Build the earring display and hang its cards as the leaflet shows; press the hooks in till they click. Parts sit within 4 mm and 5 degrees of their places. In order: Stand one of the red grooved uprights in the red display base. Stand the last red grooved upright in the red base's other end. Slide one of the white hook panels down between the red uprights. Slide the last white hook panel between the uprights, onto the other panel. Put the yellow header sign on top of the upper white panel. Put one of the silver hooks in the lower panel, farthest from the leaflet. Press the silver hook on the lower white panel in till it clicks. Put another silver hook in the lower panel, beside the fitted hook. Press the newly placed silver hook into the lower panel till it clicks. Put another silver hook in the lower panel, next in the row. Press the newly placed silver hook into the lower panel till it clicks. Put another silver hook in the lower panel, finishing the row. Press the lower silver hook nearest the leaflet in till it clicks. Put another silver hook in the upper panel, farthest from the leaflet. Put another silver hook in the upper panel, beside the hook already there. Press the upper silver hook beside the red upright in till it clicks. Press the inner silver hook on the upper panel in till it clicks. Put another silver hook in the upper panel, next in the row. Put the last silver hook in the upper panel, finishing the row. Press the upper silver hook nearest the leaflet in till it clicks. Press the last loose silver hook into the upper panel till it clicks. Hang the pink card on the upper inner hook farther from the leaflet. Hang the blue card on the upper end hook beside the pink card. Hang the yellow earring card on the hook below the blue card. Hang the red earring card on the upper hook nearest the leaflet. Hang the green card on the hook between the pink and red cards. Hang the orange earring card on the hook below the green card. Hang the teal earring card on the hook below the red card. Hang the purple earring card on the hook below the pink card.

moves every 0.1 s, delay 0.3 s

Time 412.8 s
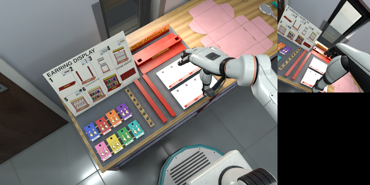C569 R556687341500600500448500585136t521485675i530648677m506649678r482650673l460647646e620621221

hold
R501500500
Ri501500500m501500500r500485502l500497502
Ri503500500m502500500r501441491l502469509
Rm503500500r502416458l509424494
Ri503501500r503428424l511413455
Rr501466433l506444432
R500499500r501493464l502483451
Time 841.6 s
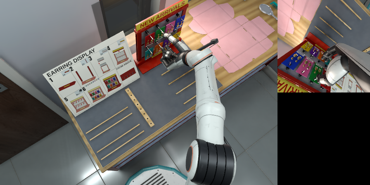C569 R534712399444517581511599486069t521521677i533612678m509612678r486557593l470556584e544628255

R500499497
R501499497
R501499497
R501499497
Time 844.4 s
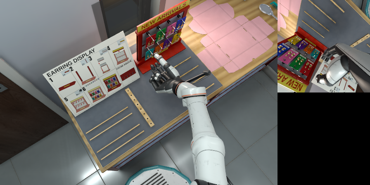C569 R520708369444501583502600500070t521521676i533612678m509612678r486557593l470556584e538612231

hold
R500499499
hold
hold
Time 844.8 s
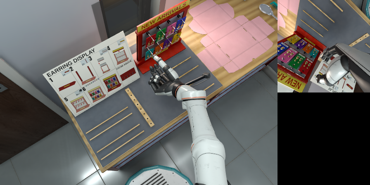C569 R520708368444500583501600500070t521521676i533612678m509612678r486557593l470556584e538612231

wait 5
R500500499
hold
hold
hold
R501495505501500501500
R503489512503500502500
R506482522505500503500
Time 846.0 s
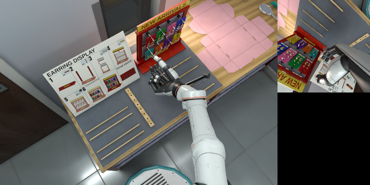C569 R520708368443500582501600500070t521521676i533612678m509612678r486557593l470556584e538612231

R508475529507500504500
R508475532507500505500
R506477530507500505500
R502485522505501503500
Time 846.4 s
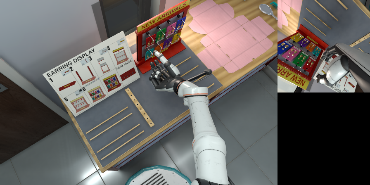C569 R521702375443494582497600505070t521521676i533612678m509612678r486557593l470556584e539614235

R500491513503501502500
R498496505
hold
R499498499501500500500
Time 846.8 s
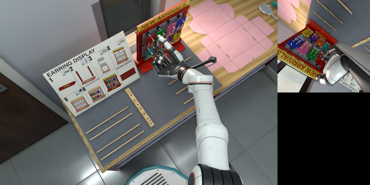C569 R523694387444484581492599513070t521521676i533612678m509612678r486557593l470556584e541617241

hold
hold
hold
hold
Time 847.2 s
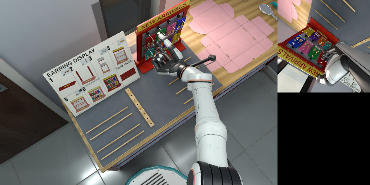C569 R523693388444483581491599515070t521521676i533612678m509612678r486557593l470556584e541618241

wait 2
R498499501
R497499504
R495499506
R494498507
R494499506
R495499506
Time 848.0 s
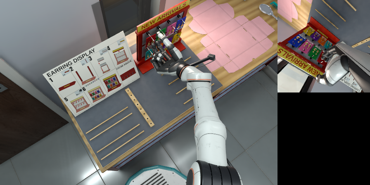C569 R522693389444483581491598515070t521521676i533612678m509612678r486557593l470556584e540618242

R497499504
R498498502
R498498501
hold
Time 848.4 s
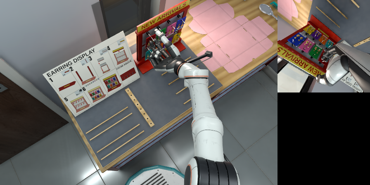C569 R519693393444483581491599515070t521521676i533612678m509612678r486557593l470556584e540620245

R499499500
R499499500
hold
hold
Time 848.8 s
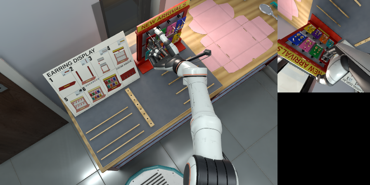C569 R519693394444483581491599515070t521521676i533612678m509612678r486557593l470556584e540620245

R500499499
hold
hold
hold
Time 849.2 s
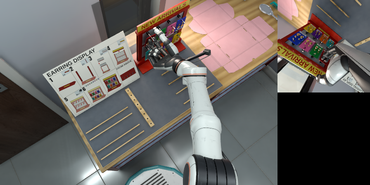C569 R518693394444483581491599515070t521521676i533612678m509612678r486557593l470556584e540620245

hold
hold
hold
R500499498
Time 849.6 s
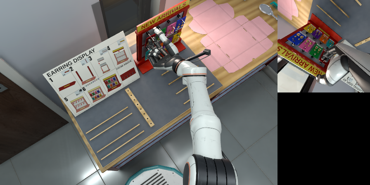C569 R518693394444483581491599515070t521521676i533612678m509612678r486557593l470556584e540620245

R501499497
hold
R502498496
R503498493
R505499490
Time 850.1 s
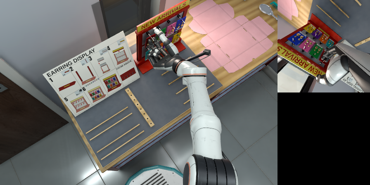C569 R519693394444483581491599515070t521521676i533612678m509612678r486557593l470556584e540620245

R507499487
R508501482499500499500
R507505476497500498500
R502514470495500497500
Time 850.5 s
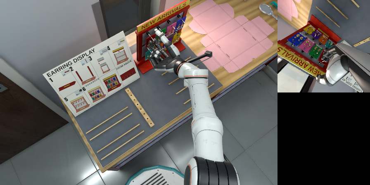C569 R520693391444483581491599515070t521521676i533612678m509612678r486557593l470556584e540619243

R496522465494500496500
R491525466493500495500
R490523470494500496500
R493516478495500497500
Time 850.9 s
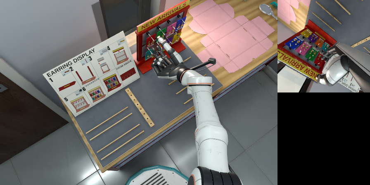C569 R522698380444489582495599509070t521521676i533612678m509612678r486557593l470556584e540614236

R497509486
R500502493499499499500
R500501496499499499500
hold
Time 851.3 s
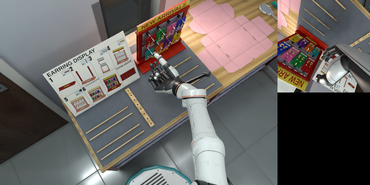C569 R519707369444499583500600501070t521521676i533612678m509612678r486557593l470556584e538612231

hold
hold
hold
hold
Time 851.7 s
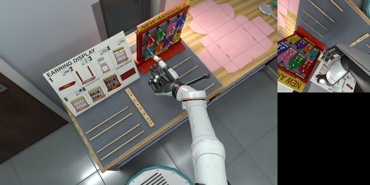C569 R519708367444500583501600500070t521521676i533612678m509612678r486557593l470556584e538612231

hold
hold
hold
hold
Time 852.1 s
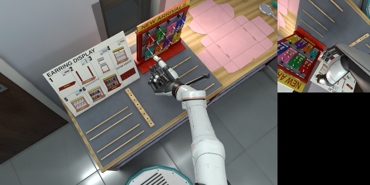C569 R519708368444500583501600500070t521521676i533612678m509612678r486557593l470556584e538612231

hold
hold
hold
hold
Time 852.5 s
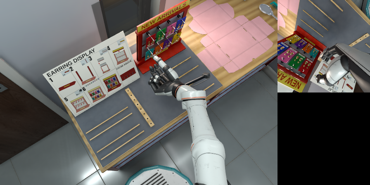C569 R519708368444500583501600500070t521521676i533612678m509612678r486557593l470556584e538612231

done
